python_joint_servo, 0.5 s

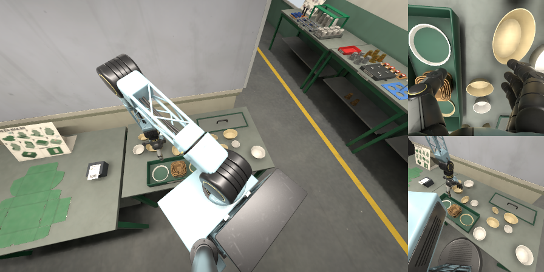R joints -9 66 -4 109 32 6 6, 623 57 123, 1 0 -100, 86 -50 1, 130, tips 0 -78 176, 30 76 178, 0 76 178, -30 75 178. Torso joints 868. Base. Camera -8 158 1186, 40 -35 -85, -66 -75 0
arm.servo_j([-0.158, 1.149, -0.063, 1.894, 0.563, 0.100, 0.098])
arm.gripper.move(0.130)
arm.move_thumb(0.000, -0.078, 0.176)
arm.move_index(0.030, 0.076, 0.178)
arm.move_middle(0.000, 0.076, 0.178)
arm.move_ring(-0.030, 0.075, 0.178)
torso.move(0.868)
base.move(0.000, 0.000, 0.000)

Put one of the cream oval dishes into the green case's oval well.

arm.servo_j([-0.246, 1.245, -0.194, 1.587, 0.547, 0.350, 0.183])
arm.gripper.move(0.131)
arm.move_ring(-0.030, 0.076, 0.178)
